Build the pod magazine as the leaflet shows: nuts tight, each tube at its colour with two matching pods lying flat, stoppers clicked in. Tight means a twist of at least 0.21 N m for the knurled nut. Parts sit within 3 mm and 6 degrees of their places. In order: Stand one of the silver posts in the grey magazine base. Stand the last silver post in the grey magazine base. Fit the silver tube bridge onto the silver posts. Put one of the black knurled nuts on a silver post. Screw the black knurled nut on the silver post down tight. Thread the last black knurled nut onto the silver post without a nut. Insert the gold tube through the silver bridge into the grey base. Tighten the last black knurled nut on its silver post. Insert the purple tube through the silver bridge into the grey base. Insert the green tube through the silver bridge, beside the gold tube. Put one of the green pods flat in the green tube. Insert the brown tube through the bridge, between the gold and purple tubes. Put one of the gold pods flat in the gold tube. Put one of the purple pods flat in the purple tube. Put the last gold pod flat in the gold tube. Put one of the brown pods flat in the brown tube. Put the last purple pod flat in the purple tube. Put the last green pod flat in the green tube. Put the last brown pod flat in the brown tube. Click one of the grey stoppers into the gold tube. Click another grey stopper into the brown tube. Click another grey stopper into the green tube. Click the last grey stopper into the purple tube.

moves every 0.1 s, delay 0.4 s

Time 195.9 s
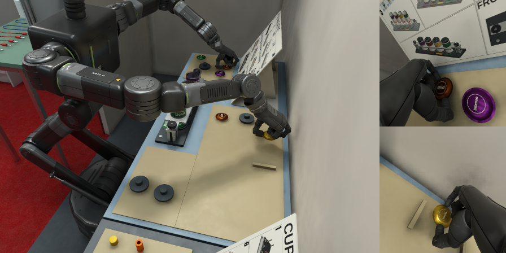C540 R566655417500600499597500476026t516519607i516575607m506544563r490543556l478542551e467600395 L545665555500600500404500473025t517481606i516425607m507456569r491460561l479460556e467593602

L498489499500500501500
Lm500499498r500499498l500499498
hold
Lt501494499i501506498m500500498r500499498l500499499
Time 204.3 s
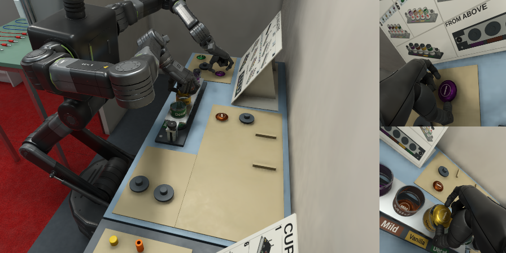C540 R493641461500600500597500476026t515519607i516575607m506544563r490543556l478542551e464585388 L536662540500600500404500473035t515488611i515418612m507457575r490460566l479461559e472591598

R501497499i499503504m500498507r500498506l500499504
R509483495m500499507r500499504l501497504 Li500501500
R519469490t500498501m500500505r501497504l501498505
R529463485m500501504r501498503l500500503 Lt501500500
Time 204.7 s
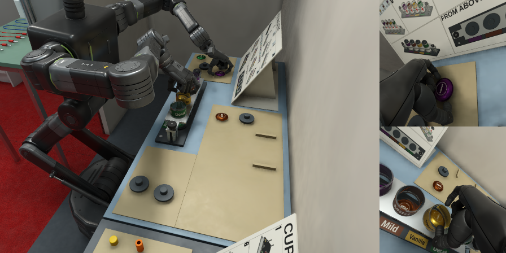C540 R493641461500600500597500476030t515517607i516578608m506544563r490543556l478542551e464585388 L536665540500600500404500473035t515488611i515418612m507457575r490460566l479461559e472592598

R534467483r500499503l500501503
R538470481l500500502
R539471482r500501503l501499502 Li500500501
R538473482r500501502l501499501
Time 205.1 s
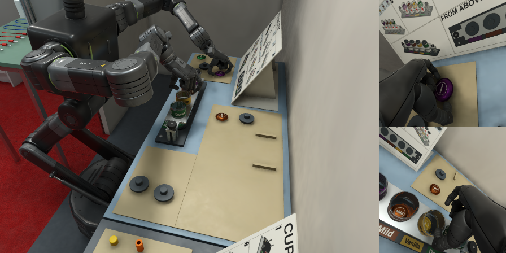C540 R497635460500600500597500475034t515513611i515581612m506543572r490540561l478539556e462582387 L536665540500600500404500473035t515488611i515419612m507457575r490460566l479461559e472592598

R536475482500501499500
R534481483
R530488485
R518494490
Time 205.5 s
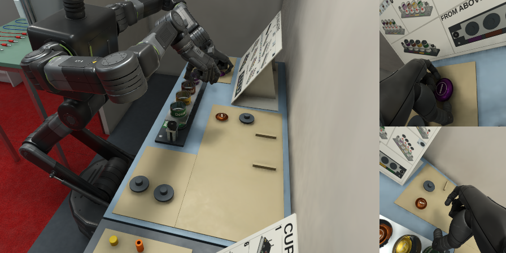C540 R512622453499600500597501476036t515512611i515581612m506544574r490539565l478539559e460577384 L536665540500600500404500473035t515488611i515419612m507457575r490460566l479461559e472592598

hold
hold
R499499500
Li501499500
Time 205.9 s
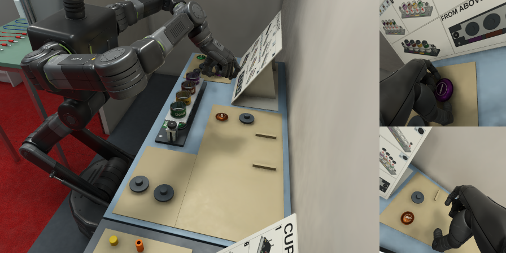C540 R526615446499600500597501475036t515512611i515581612m506544574r490540566l479539560e460575385 L536665540500600500404500473034t515488611i515419612m507457575r490460566l479461559e472592598

Lt501495496i501504496
hold
Li501504496
Li500499500
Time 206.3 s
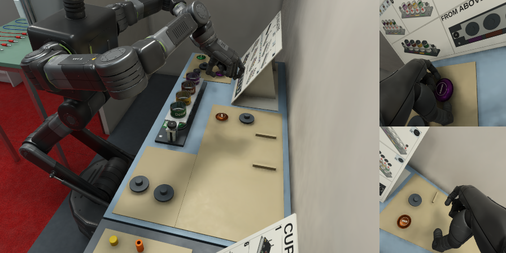C540 R528615445500600500597500475036t515512611i515581612m506544574r490540566l479539560e460576385 L536665540500600500404500473034t515488611i515419612m507457575r490460566l479461559e472592598

L499498500t500499500i500501500m500500499r500500499
Lt500497500i500504500m500500497r500500497l500500498
Lt500495500i501507499l501500497
Lm500500497r500500497
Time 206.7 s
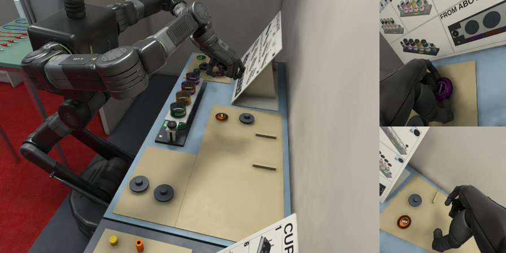C540 R528615445500600500597500475036t515512611i515581612m506544574r490540566l479539560e460576385 L536665540500600500404500473028t516483607i516423608m507457575r490460566l479461559e472592598

Lt500495498i501505498m500500497r500500497l501499497
Lm500500497r500500497
L499497499m500500497r500499498l500500498
L499493499m500500497l500499498
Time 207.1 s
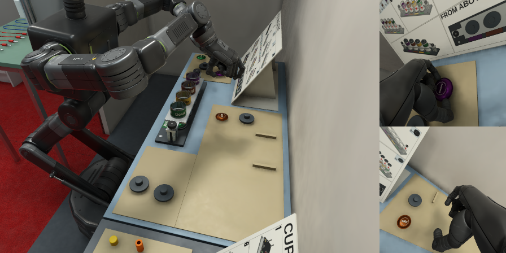C540 R528615445500600500597500475036t515512611i515581612m506544574r490540566l479539560e460576385 L536665540500600500404500473027t516483607i516424608m507456572r490460563l479461557e472592598

L499483499e498494501
L499470500t501495499i501505498m500499498r499499498e496489502
L498469499t501494499i501506498m500499498l500499498
L498481499
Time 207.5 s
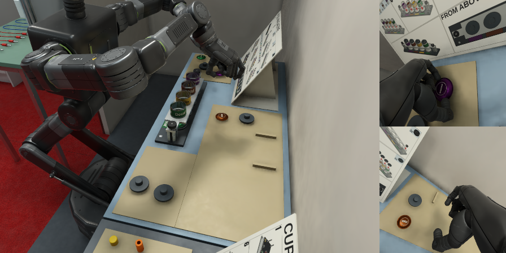C540 R528615445500600500597500475036t515512611i515581612m506544574r490540566l479539560e460576385 L536665540500600500404500473025t516481606i516425607m507456568r490460560l479460555e472592598

Lt500494499m500499497r500499498
R499499499
hold
L498496497r500499498l500500499
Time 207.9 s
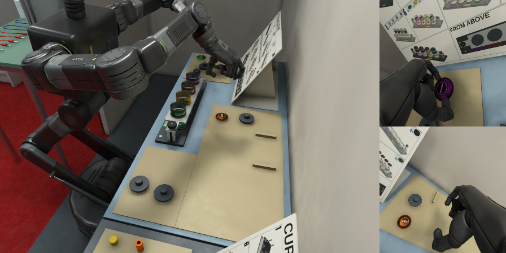C540 R528615445500600500597500475036t515512611i515581612m506544574r490540566l479539560e460576385 L536655540500600500404500473025t517481606i517425607m507455565r490459558l478459553e470589599

L489484486
L479472474
L470469464
L467473460
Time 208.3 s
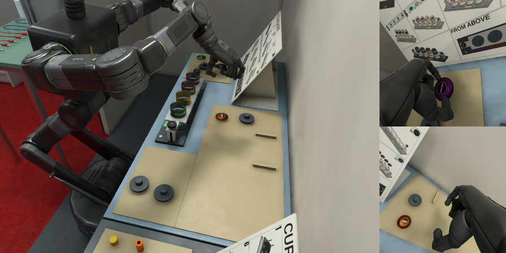C540 R528615445500600500597500475036t515512611i515581612m506544574r490540566l479539560e460576385 L536655540500600500404500473026t517481607i517425607m507455563r490458557l478458552e470589599

L466476458e520480477
L466477458
L466477458
L466478458
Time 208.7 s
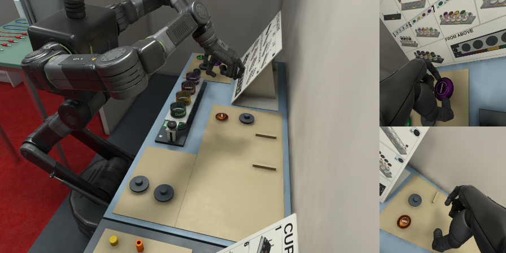C540 R528615445500600500597500475036t515512611i515581612m506544574r490540566l479539560e460576385 L527645530500600500404500473026t517481607i517425607m507455563r490457556l478458551e473586597

L467483459
L469490461e521481458
L475506470
L483519480
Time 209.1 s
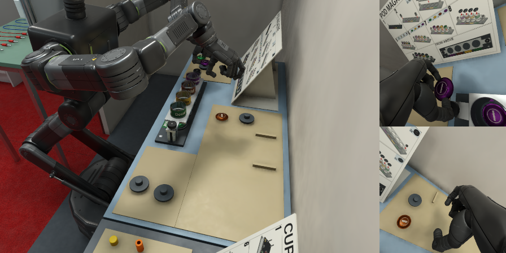C540 R528615445500600500597500475036t515512611i515581612m506544574r490540566l479539560e460576385 L514636513500600500404501473026t517481607i517425607m507455563r490457556l478458551e481578586

L491522491
L497514497
L499505500
hold
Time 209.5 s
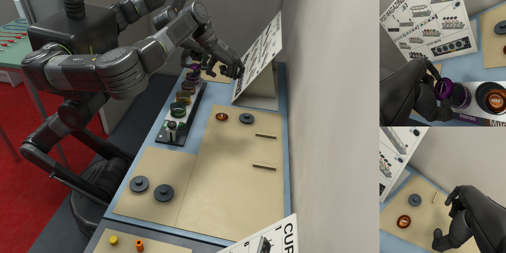C540 R528615445500600500597500475036t515512611i515581612m506544574r490540566l479539560e460576385 L503635499500600500404500473026t517481607i517425607m507455563r490457556l478458551e490571570

hold
hold
Lt499495499i500505499
Lt500498500i500502500
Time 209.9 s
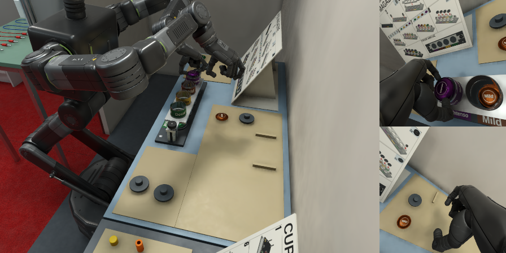C540 R528615445500600500597500475036t515512611i515581612m506544574r490540566l479539560e460576385 L502641498500600500404500473026t517481607i517425607m507455563r490457556l478458551e493574566

Lt500501500i500499500
L499499500t500502500
Lt500502500i500497499
Lt499504502i499496502m500501502r500501501l500501501
Lt499505504i499495505m500501505r500501502
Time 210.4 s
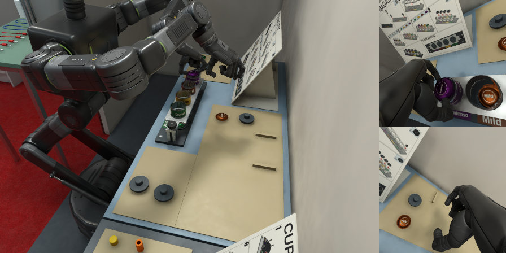C540 R528615445500600500597500475036t515512611i515581612m506544574r490540566l479539560e460576385 L502641498500600500404500473026t516481607i516425608m507455563r490457556l478458551e493574566

R499502502 L499498502m500500506r500500505l501502505
R502518511 L501493516500503500500m500500506r500501504l501501504
R504536521 L504488533500506500500m500500506r500501507l501502504
R505549525500499500500 L506492546499508500500m500501505l501502503e462508562
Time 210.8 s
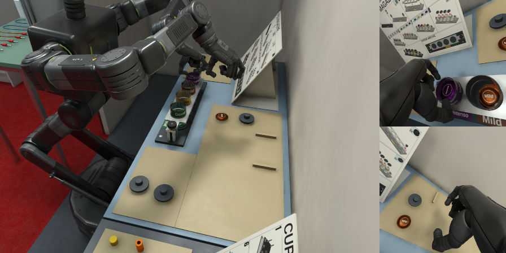C540 R528615445500600500597500475036t515512611i515581612m506544574r490540566l479539560e460576385 L502641498500600500404500473030t516483607i516422607m507455563r490457556l478458551e493574566

R504552521 L506500552499508500500r500501505
R502554512 L506506551500508500500r500500502l500500502
R500554506 L506507548501509499500
R499556502 L505507543501508499500
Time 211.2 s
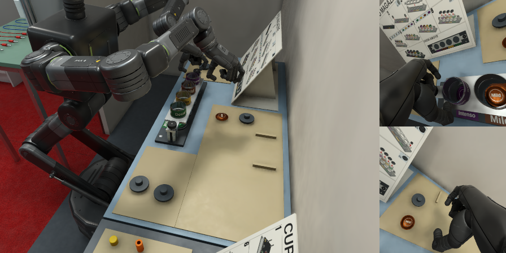C540 R529622449500600500597500475036t515512611i515581612m506544574r490540566l479539560e462579388 L503638504500600500403500477035t515488611i515419612m507456571r490459561l479461555e488575575

R499552500 L504506540500507500500l500499501
R499534499 L505506539500507500500
R499512499 L505506538500507500500
R499500499 L504506538500507499500
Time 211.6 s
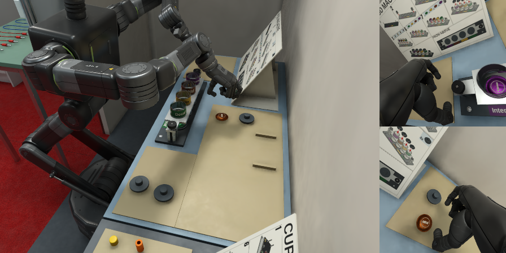C540 R530644455500600500597500476036t515512611i515581612m506544574r490540566l479539560e466590392 L506640524500600499401500488035t515487611i515419612m507456574r490460566l479462558e469584600

L504506537500506499500
L504505536500506500500
L504505536501507500500
L504506537501507500500
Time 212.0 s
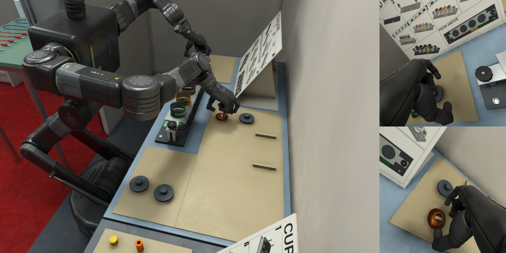C540 R530658456500600500597500476036t515512611i515581612m506544574r490540566l479539560e467598393 L508643541500600499400500498035t515487611i515419612m507456574r490459566l479461559e448595612

L504506537500506500500e471514501
L505506537500506499500e475512500
L505507535500507499500e480510499
L504510536500507500500e483508499
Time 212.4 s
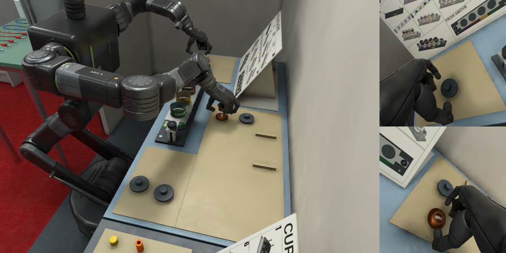C540 R530658455500600500597500476036t515512611i515581612m506544574r490540566l479539560e467598393 L510646556500600499400500507035t515487611i515419612m507456574r490459566l479461559e432602616

L504512534500506500500
L503519528501505500500
L502522520501504499500
L501516511
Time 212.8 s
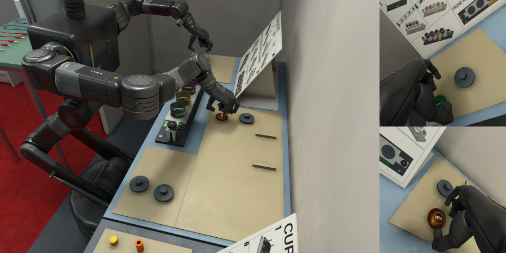C540 R530658455500600500597500476036t515512611i515581612m506544574r490540566l479539560e467597393 L513649571500600500401500516035t515487611i515419612m507456574r490459566l479461559e422607616

L500506504
hold
L499499499
hold
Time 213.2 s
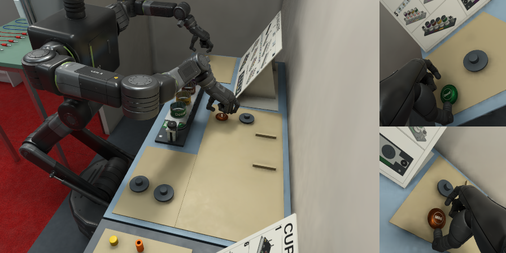C540 R530658455500600500597500476036t515512611i515581612m506544574r490540566l479539560e467597393 L514656583500600500403500524035t515487611i515419612m507456574r490459566l479461559e418608616

R499504499 L499504499
R499513498 L500513499
R499518498 L500518500
R499516498 L500515500e501501500
